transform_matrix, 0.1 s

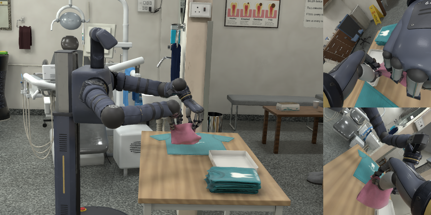R 442 -131 191, 16 45 -88, -11 89 43, 0, tips 15 34 124, 21 48 125, 9 51 126, -13 47 122, -28 49 109. L 545 -115 189, 3 -3 -100, -78 63 -4, 0, tips 14 -35 124, 22 -51 126, 5 -49 126, -13 -47 122, -28 -49 109. Base. Camera 452 -2115 705, -3 98 -21, 100 4 3
right matrix: -0.981 -0.113 0.160 0.442 -0.030 0.894 0.447 -0.131 -0.194 0.433 -0.880 0.191; gripper: 0.000; thumb: 0.015 0.034 0.124; index: 0.021 0.048 0.125; middle: 0.009 0.051 0.126; ring: -0.013 0.047 0.122; little: -0.028 0.049 0.109
left matrix: -0.630 -0.776 0.031 0.545 -0.777 0.629 -0.027 -0.115 0.001 -0.041 -0.999 0.189; gripper: 0.000; thumb: 0.014 -0.035 0.124; index: 0.022 -0.051 0.126; middle: 0.005 -0.049 0.126; ring: -0.013 -0.047 0.122; little: -0.028 -0.049 0.109
base: 0.000 0.000 0.000

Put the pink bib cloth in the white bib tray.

right matrix: -0.982 -0.112 0.155 0.445 -0.031 0.893 0.449 -0.133 -0.189 0.436 -0.880 0.189; thumb: 0.019 0.071 0.106; index: 0.018 0.028 0.115; middle: 0.005 0.040 0.119; little: -0.028 0.050 0.109
left matrix: -0.630 -0.776 0.025 0.548 -0.777 0.630 -0.024 -0.117 0.003 -0.034 -0.999 0.186; thumb: 0.020 -0.073 0.105; index: 0.019 -0.030 0.115; middle: 0.005 -0.036 0.119; ring: -0.013 -0.048 0.122
base: 0.044 -0.002 -0.073
